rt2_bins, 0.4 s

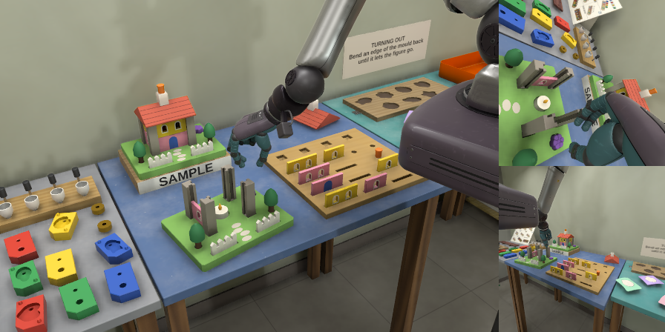R 509 147 122, 16 -14 -98, 79 61 4, 24, tips 15 27 124, 24 66 125, 6 66 125, -10 40 66, -21 39 60. Base. Camera -181 748 671, 64 -56 -52, -67 -74 -4

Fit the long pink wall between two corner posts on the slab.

0 121 84 116 128 132 70 191 128 128 128 128 128 128 128 128 128 128 128 128 128 128 128 128 128 128
